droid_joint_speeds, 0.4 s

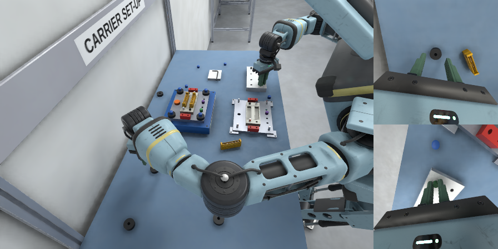R joints 116 47 -89 119 -93 90 98, 443 -195 39, 0 0 -100, 44 90 0, 13. L joints 114 55 -82 69 86 -93 -52, 590 459 50, 0 0 -100, -91 -40 0, 48. Torso joints 382. Base. Camera 195 707 670, 46 -53 -71, -81 -58 -9

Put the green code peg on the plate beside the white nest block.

[0.04, 0.00, 0.04, 0.00, 0.06, 0.05, 0.00, 1.00, 0.00, 0.00, 0.00, 0.00, 0.00, 0.00, 0.00, 0.57, 0.000, 0.000, 0.000, 0.000]
